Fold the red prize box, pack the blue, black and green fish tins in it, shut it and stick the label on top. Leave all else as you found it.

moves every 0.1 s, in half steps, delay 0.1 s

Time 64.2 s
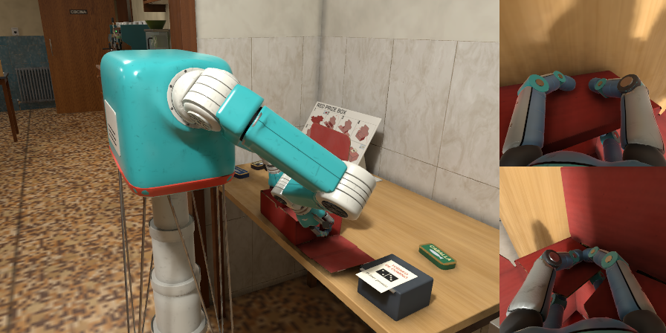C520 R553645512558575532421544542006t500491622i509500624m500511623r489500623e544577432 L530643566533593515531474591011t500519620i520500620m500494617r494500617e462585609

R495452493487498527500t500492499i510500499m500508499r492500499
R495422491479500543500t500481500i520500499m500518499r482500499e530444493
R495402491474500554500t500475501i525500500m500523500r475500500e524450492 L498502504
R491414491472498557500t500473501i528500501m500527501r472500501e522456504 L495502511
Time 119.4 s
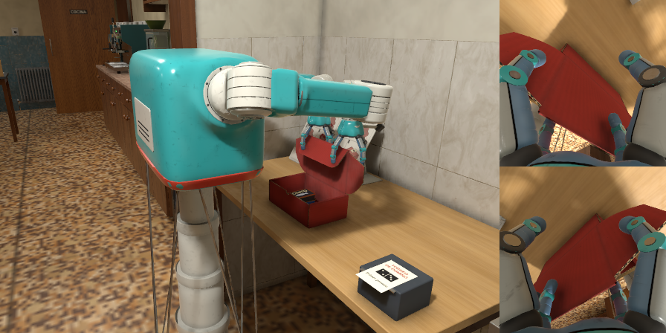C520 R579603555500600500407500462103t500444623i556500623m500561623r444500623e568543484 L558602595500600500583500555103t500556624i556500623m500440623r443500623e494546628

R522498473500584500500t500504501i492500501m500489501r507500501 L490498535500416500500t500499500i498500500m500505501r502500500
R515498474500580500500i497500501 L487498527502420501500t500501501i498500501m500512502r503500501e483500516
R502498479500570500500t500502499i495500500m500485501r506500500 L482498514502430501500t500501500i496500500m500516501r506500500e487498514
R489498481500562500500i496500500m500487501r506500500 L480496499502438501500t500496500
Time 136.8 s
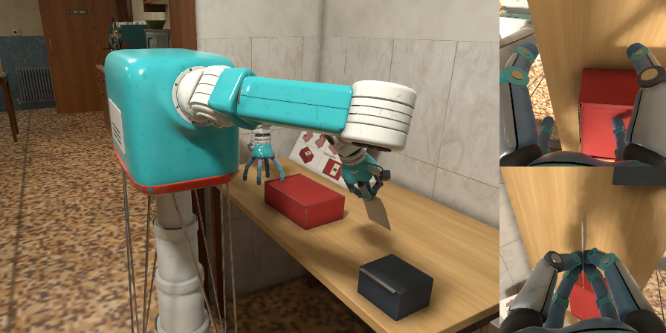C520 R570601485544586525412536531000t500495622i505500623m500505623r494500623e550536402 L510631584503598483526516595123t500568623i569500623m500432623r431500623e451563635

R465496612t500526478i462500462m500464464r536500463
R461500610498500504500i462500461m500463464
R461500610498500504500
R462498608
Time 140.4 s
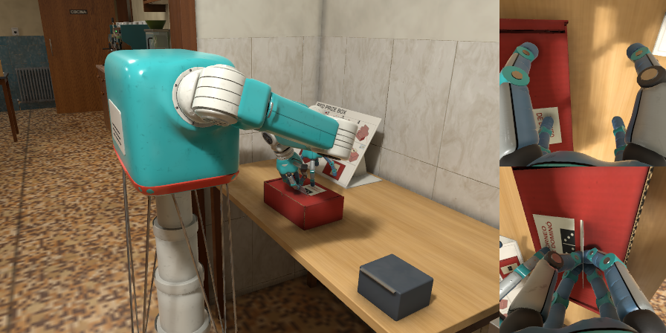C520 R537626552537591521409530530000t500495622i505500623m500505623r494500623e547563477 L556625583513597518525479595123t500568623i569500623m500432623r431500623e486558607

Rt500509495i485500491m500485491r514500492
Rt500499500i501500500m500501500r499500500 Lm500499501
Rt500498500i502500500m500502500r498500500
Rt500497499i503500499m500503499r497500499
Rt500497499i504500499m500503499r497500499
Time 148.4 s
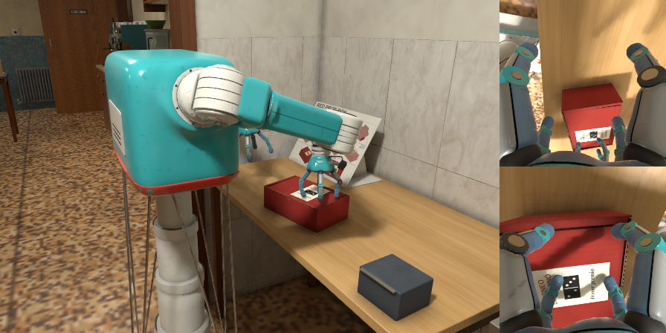C520 R554628540500599485401502514086t500450623i550500623m500550623r454500623e548559477 L500611599516599501516496599123t500568623i569500623m500432623r431500623e436547644

R513500509r494500500
Rr493500501
hold
Rr493500501
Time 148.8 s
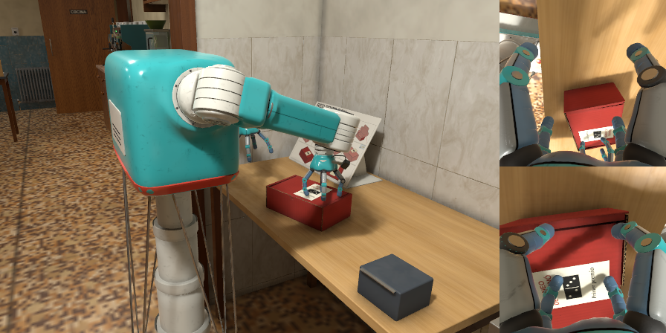C520 R556628541500599485401503514086t500450623i550500623m500550623r453500623e548559479 L500611599516599501516496599123t500568623i569500623m500432623r431500623e436547644

Rr492500500
hold
R501494498r491500500
R503462488503502499500
R508428470507500499500r495500500e536464453
R521434435514500498500r503500500e549466404
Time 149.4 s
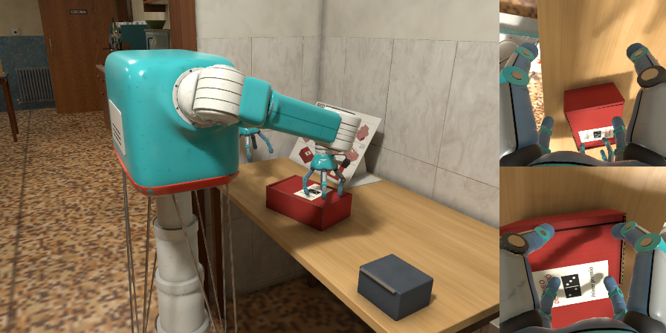C520 R556623540501599487401503515086t500450623i550500623m500550623r445500623e552555473 L500611600516599501516496599123t500568623i569500623m500432623r431500623e436547644

R532460402520500496500r505500500
R539478388524500496500
R540478386524500496500
R539478388524500496500
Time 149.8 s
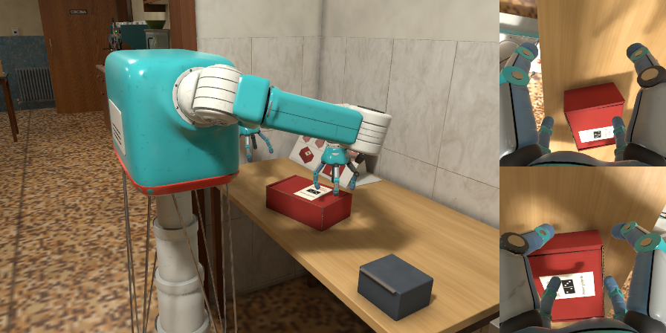C520 R564615520504600502401503515086t500450623i550500623m500550623r449500623e559552443 L500611599516599501516496599123t500568623i569500623m500432623r431500623e436547644

R536478395522498495500
R522486433514498498500
hold
hold
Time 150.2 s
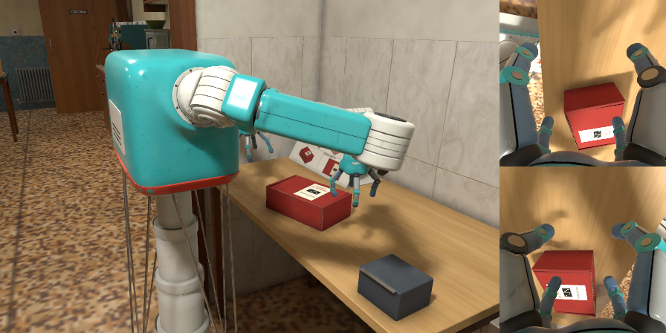C520 R570612502506599516401504515086t500450623i550500623m500550623r450500623e557550423 L500611599516599501516496599123t500568623i569500623m500432623r431500623e436547644

hold
hold
hold
hold
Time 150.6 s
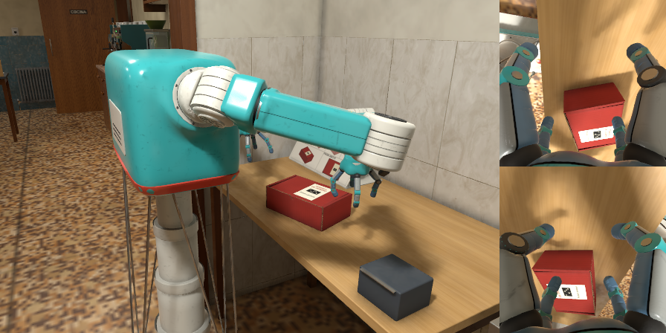C520 R570612503506599515401503515086t500450623i550500623m500550623r450500623e557550423 L500611599516599501516496599123t500568623i569500623m500432623r431500623e436547644

R500496500
hold
hold
R498498499
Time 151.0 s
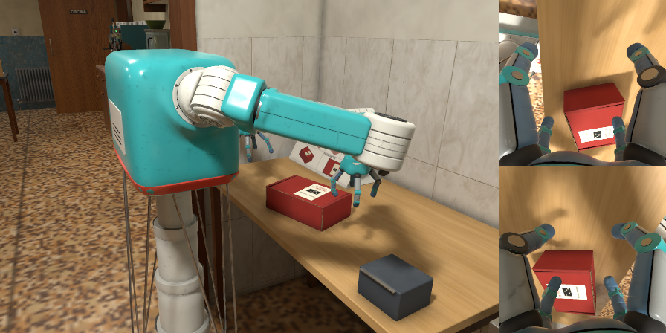C520 R570611503506599515401503515086t500450623i550500623m500550623r450500623e557550423 L500611599516599501516496599123t500568623i569500623m500432623r431500623e436547644

hold
hold
hold
hold
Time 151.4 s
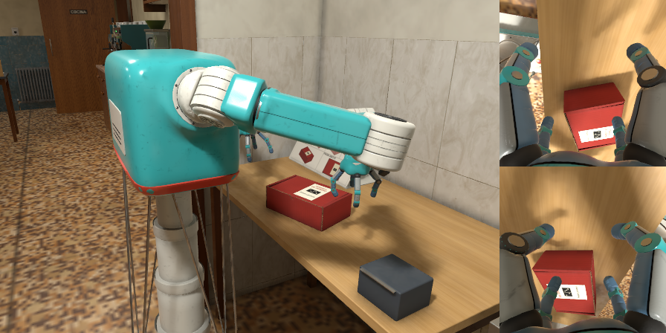C520 R570612503506599515401504515086t500450623i550500623m500550623r450500623e557550423 L500611599516599501516496599123t500568623i569500623m500432623r431500623e436547644

hold
hold
hold
hold
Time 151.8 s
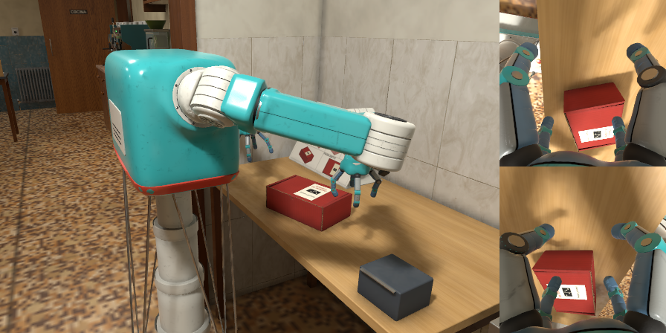C520 R570612503506599515401504515086t500450623i550500623m500550623r450500623e557550423 L500611599516599501516496599123t500568623i569500623m500432623r431500623e436547644

done
